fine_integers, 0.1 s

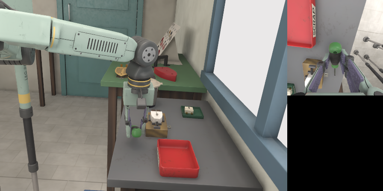R 654 14 764, -5 9 -99, -89 -45 0, 29. Base. Camera 879 -623 1123, -29 89 -35, 94 33 6
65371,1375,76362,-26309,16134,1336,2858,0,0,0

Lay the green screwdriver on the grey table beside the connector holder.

65730,774,73492,-26706,16357,240,2402,-18,-14,-2
